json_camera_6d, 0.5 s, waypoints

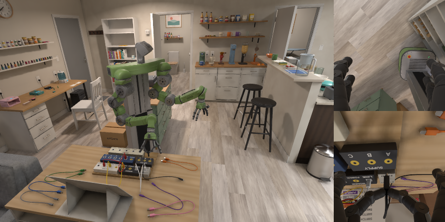R -131 315 1403, -4 99 -16, 98 1 -19, 126, tips 18 -84 142, 18 82 143, -18 4 140, -18 -15 140. L 313 51 1709, 3 90 43, -79 29 -55, 126, tips 18 74 147, 18 -74 147, -18 -74 147, -18 74 147. Base. Camera 1775, -4 -90 -43
{"right": {"position": [-0.131, 0.315, 1.403], "rotation": [0.182, 0.163, 0.970, 0.982, 0.011, -0.186], "gripper": 0.126, "thumb": [0.018, -0.084, 0.142], "index": [0.018, 0.082, 0.143], "middle": [-0.018, 0.004, 0.140], "ring": [-0.018, -0.015, 0.140]}, "left": {"position": [0.313, 0.051, 1.709], "rotation": [0.618, 0.317, -0.719, -0.785, 0.289, -0.548], "gripper": 0.126, "thumb": [0.018, 0.074, 0.147], "index": [0.018, -0.074, 0.147], "middle": [-0.018, -0.074, 0.147], "ring": [-0.018, 0.074, 0.147]}, "base": [0.000, 0.000, 0.000]}

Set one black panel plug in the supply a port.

{"right": {"position": [-0.130, 0.338, 1.414], "rotation": [0.183, 0.160, 0.970, 0.982, 0.008, -0.187], "gripper": 0.126, "thumb": [0.018, -0.084, 0.142], "index": [0.018, 0.082, 0.142], "middle": [-0.018, -0.008, 0.133], "ring": [-0.018, -0.004, 0.136]}, "left": {"position": [0.313, 0.050, 1.709], "rotation": [0.618, 0.316, -0.720, -0.785, 0.289, -0.548], "gripper": 0.126, "thumb": [0.018, 0.074, 0.147], "index": [0.018, -0.074, 0.147], "middle": [-0.018, -0.074, 0.147], "ring": [-0.018, 0.074, 0.147]}, "base": [0.000, 0.000, 0.000]}
